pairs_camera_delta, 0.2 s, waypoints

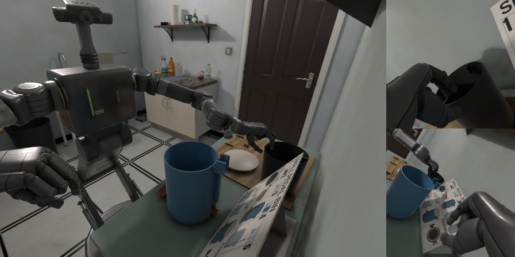R -221 115 316, 37 73 57, 81 -55 19, 7, tips 15 31 125, 15 63 125, 7 44 74, -10 40 66, -22 39 60. L 280 76 716, 52 78 35, -85 45 27, 24, tips 15 -27 125, 24 -67 125, 6 -66 125, -10 -40 66, -21 -39 60. Base. Camera 1383, 1 -90 -44

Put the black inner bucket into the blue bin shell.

R: position x=+0 y=+0 z=+0 grip=+1 thumb thumb_x=+0 thumb_y=+0 thumb_z=+0 index index_x=+1 index_y=+0 index_z=+1 middle middle_x=+0 middle_y=+0 middle_z=+0 ring ring_x=+0 ring_y=+0 ring_z=+1 little little_x=+1 little_y=+0 little_z=+1 | L: position x=+0 y=+13 z=+6 rotation rx=+0.0 ry=+0.1 rz=+0.0 thumb thumb_x=+0 thumb_y=+0 thumb_z=+0 ring ring_x=+0 ring_y=+0 ring_z=+0 little little_x=+0 little_y=+0 little_z=+0 | base forward=+0 left=+0 turn_left=+0.0
